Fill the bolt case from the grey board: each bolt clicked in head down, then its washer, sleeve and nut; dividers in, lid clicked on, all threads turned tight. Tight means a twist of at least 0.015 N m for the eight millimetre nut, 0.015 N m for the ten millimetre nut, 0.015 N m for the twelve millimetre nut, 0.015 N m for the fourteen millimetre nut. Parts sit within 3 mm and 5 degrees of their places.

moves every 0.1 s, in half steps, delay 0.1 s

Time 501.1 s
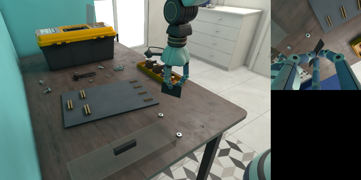C532 R532581394500600502556499583008t500492646i512507647m489508646e565463336

R509500565501464501500
R509500565501462501500
R508500566504462501500
R508500566504464501500
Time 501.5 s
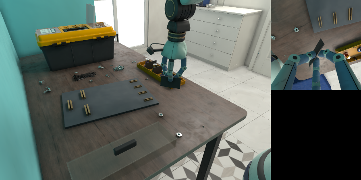C532 R534581408498600502531498595008t500492646i512507647m489508646e563466344

R509500565503464500500
R509500565503462500500
R508502566503462500500
R509502565503464500500
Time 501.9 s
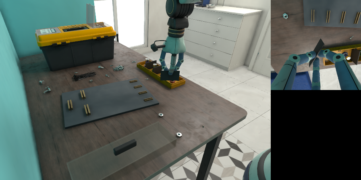C532 R536581422497600504503496600008t500492646i512507647m489508646e562471353

R509500568503464500500
R508500566501462501500
R508502566503462503500
R509502565504464501500
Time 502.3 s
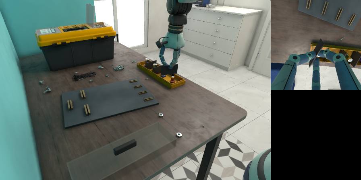C532 R538581435496600504479496598008t500492646i512507647m489508646e562475361

R509502565503466500500
R508506561503470500500
R506508554503478500500
R505510538
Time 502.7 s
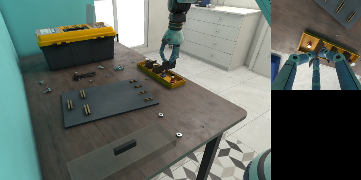C532 R540582451494600504453494588008t500492646i512507647m489508646e563484372

R503512525
R503508511500500500500
hold
R500500500501500501500
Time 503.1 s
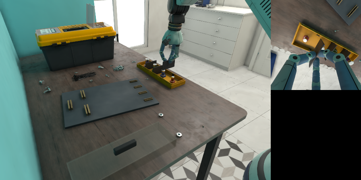C532 R541584455494600504451494587008t500492646i512507647m489508646e563487375

hold
hold
R500508497501500499500
R499518493503500494500
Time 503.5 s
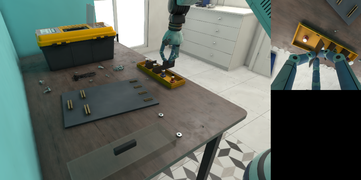C532 R541584455494600505451493587008t500492646i512507647m489508646e563487375

R499526493504500493500
R497530494503500494500
R499526496503500494500
R501520499
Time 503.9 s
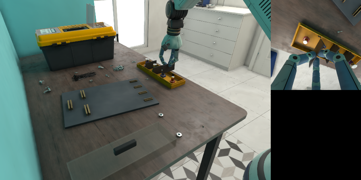C532 R541590454498600507450493586008t500492646i512507647m489508646e561488375

R500514500
R500510500
R500506500
R499504499
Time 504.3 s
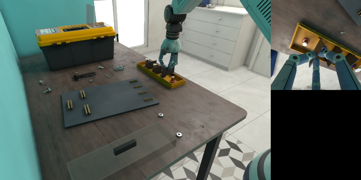C532 R541593454499600508450493586008t500492646i512507647m489508646e561488376

R496504499
R496502499
R497502497
R499504499
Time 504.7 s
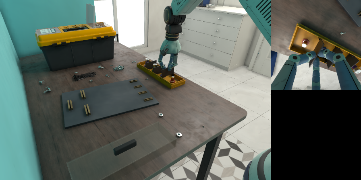C532 R540593454499600508450493586008t500492646i512507647m489508646e561489376

R500508500
R501510501499500501500
R503514503497500506500
R506516503496500507500
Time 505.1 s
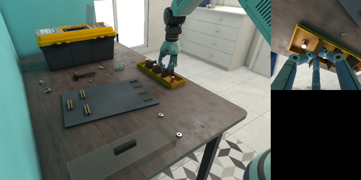C532 R540595454499600507450493586008t500492646i512507647m489508646e560489376

R506516503496500507500
R503514503497500506500
R501508501
hold
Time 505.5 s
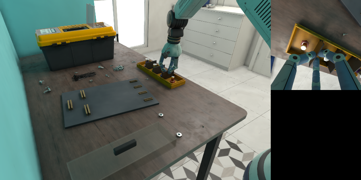C532 R541599454494600504451493587008t500492646i512507647m489508646e562492379

hold
Rt500502499i499500500m500499500
Rt500501500i499500500m500499500
Rt500498500i502501500m498501500
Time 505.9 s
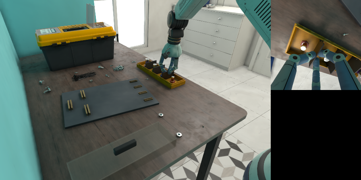C532 R541599454493600505451493587008t500491646i512507647m489508646e562491379

Rt500496500i504502500m496502500
Rt500490500i508503500m493504500
Rt500490500i505502500m494503500
Rt500493500i502501500m497501500
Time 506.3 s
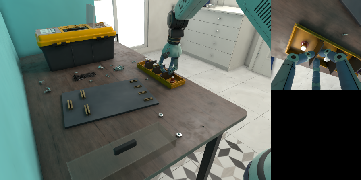C532 R541599454494600505451493587020t500485646i517510647m484510647e562491379

hold
R499502501
R497502503
R499496504
